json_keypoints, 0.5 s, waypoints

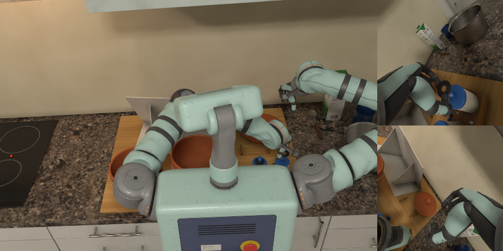R 408 -235 339, 0 0 -100, 97 24 0, 26, tips 13 13 91, 13 66 92, 5 37 62. L 364 -233 164, 4 -1 -100, -86 52 -4, 16, tips 14 -18 91, 14 -58 92, 5 -37 55. Base. Camera -557 34 1127, 75 5 -66, 0 -100 -7
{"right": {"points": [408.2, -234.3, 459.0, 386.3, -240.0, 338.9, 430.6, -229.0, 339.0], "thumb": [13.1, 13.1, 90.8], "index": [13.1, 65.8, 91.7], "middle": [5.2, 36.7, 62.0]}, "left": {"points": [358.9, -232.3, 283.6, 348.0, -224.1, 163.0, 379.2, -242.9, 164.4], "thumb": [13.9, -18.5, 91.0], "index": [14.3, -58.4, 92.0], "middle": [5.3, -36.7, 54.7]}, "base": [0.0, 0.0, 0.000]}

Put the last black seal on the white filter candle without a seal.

{"right": {"points": [408.2, -234.3, 458.8, 386.5, -240.0, 338.7, 430.5, -229.0, 338.8], "thumb": [13.0, 12.9, 90.8], "index": [12.9, 66.0, 91.7], "middle": [5.2, 36.7, 62.1]}, "left": {"points": [358.7, -227.7, 277.1, 353.1, -223.6, 156.8, 371.7, -234.8, 157.5], "thumb": [13.8, -21.1, 89.7], "index": [14.6, -54.4, 90.4], "middle": [5.2, -36.6, 55.3]}, "base": [-0.1, 0.0, 0.000]}
